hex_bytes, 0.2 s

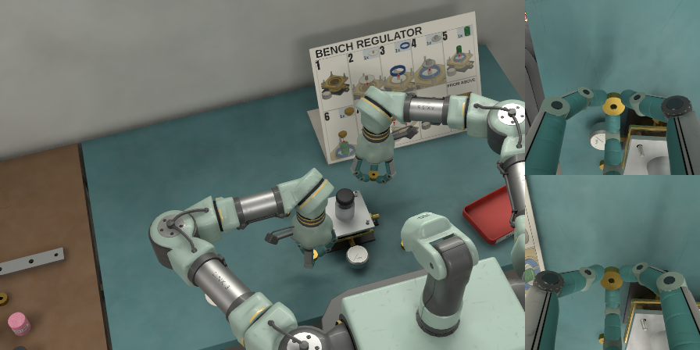R 161 1455 1118, 0 100 -1, -19 -1 -98, 18, tips 0 -18 145, 15 8 145, -14 8 145. L 7 1455 902, 0 100 0, -76 0 65, 18, tips 0 18 145, 15 -7 145, -15 -8 145. Base. Camera 1523, -6 79 61, 100 7 0

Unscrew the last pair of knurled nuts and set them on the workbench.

81F7BE8AE8037EA887F9680080080080080080080080080085B8018A48037FD884F97800800800800800800800800800800800800
